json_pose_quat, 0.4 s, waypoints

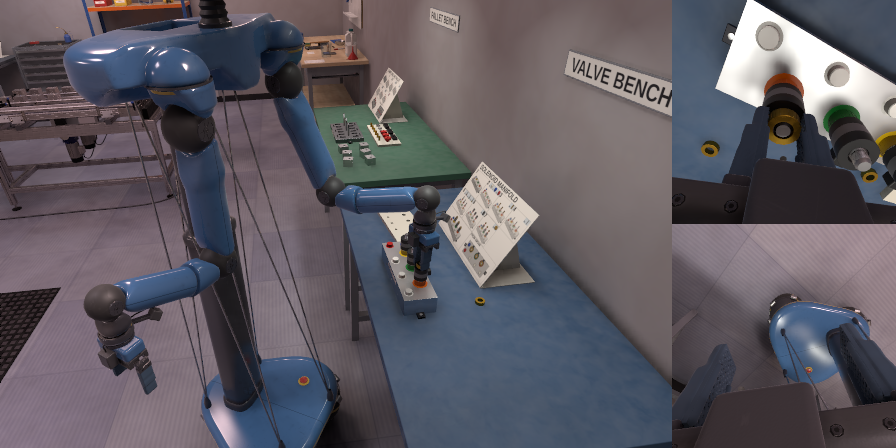R 43 -514 152, 0 0 -100, -99 12 0, 94. L 539 162 141, 0 0 -100, -74 67 0, 27. Base. Camera 761 -950 959, -35 78 -52, 92 40 -3
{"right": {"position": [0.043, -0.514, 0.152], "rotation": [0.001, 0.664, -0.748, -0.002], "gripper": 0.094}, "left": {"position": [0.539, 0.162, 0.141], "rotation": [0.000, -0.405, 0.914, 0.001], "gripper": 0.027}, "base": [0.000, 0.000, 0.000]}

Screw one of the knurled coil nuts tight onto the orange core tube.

{"right": {"position": [0.043, -0.513, 0.152]}, "left": {"position": [0.539, 0.163, 0.141], "rotation": [0.001, -0.047, 0.999, 0.001], "gripper": 0.000}, "base": [0.000, 0.000, 0.001]}
